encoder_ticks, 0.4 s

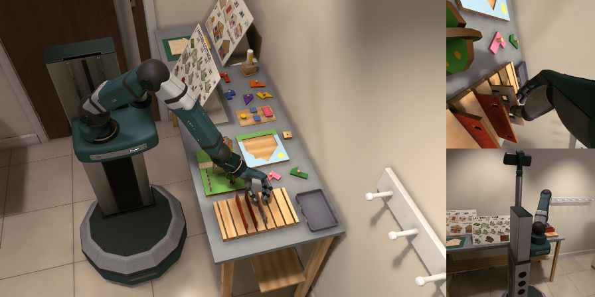R joints -55 43 106 -20 -50, 438 505 863, 59 4 -81, -4 100 2, 15, tips 15 32 124, 21 62 126, 4 62 125. Torso joints 617. Base. Camera 1151 122 2072, -62 21 -76, 30 95 1
1426,2534,3259,1824,1483,15,15,32,124,21,62,126,4,62,125,617,0,0,2048

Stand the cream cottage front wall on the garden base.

1426,2547,3256,1814,1483,15,16,32,124,21,61,126,4,62,125,617,0,0,2048
